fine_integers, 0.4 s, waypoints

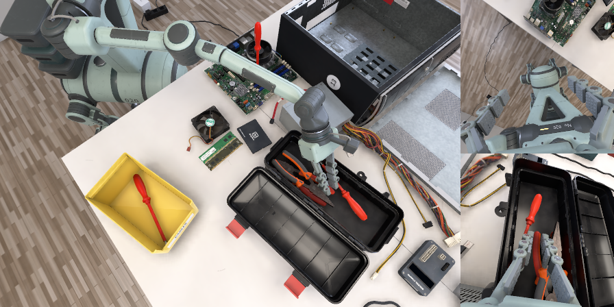R 816 -541 74, 37 -50 -78, -73 -68 10, 17. L 372 23 327, 0 0 -100, 0 -100 0, 116. Camera 610 -748 764, -8 37 -92, 99 9 -5
81619,-54081,7423,24728,-10305,7999,1743,37241,2284,32654,31403,0,-8,11599

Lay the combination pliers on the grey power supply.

81617,-54106,7497,24724,-10301,8012,44,37169,2226,32685,31403,0,-7,11600
